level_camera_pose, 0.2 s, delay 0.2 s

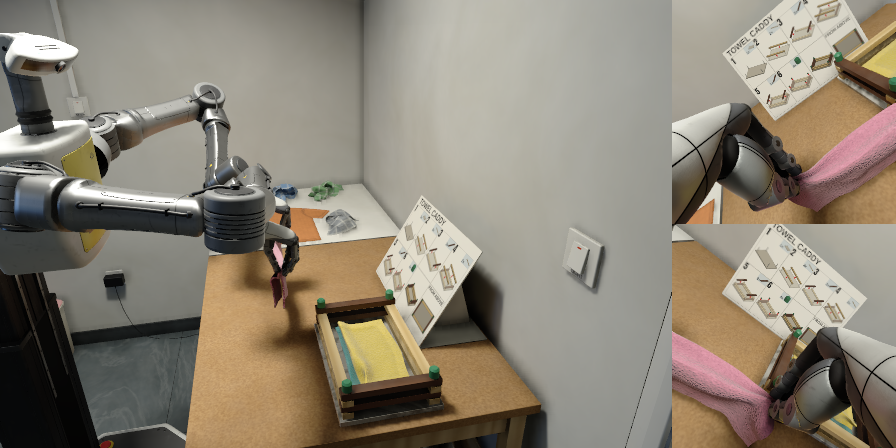R -151 575 1072, 0 100 0, 98 0 19, 1, tips 16 36 135, 23 53 135, 6 54 137, -11 52 132. L -189 576 1269, -1 100 0, -98 -1 -19, 1, tips 16 -35 135, 27 -50 134, 8 -55 138, -11 -51 132. Base. Camera 771, -1 39 92, 100 2 0
R462644518500600500598500519001t500500500i500500500m500500500r500500500 L453644567499600500402499481001t500500500i500500500m500500500r500500500 B500500500

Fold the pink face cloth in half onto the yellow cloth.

R464643513500600500598500519000t503524491i498487494m500491495 L454643563500600500402500481000t503476492i495509496m498510494
